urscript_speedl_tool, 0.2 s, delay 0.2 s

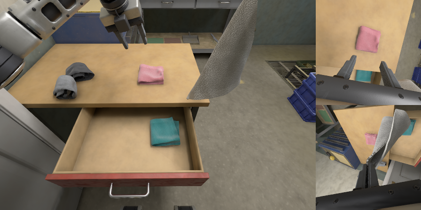R 203 41 345, -51 70 49, 1 58 -82, 3. L -79 220 482, 23 93 30, 97 -24 1, 59. Base. Head 0 49. Camera 1229, 0 75 66, 100 0 0

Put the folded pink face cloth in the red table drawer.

speedl(in_tool([0.000, 0.000, 0.000, 0.00, 0.00, 0.00]), a=5) # right
rq_move(255) # right
speedl(in_tool([0.023, -0.037, 0.160, 0.12, 0.10, 0.07]), a=5) # left
rq_move(118) # left
set_base([0.000, 0.000, 0.00])
set_head([0.00, 0.00])
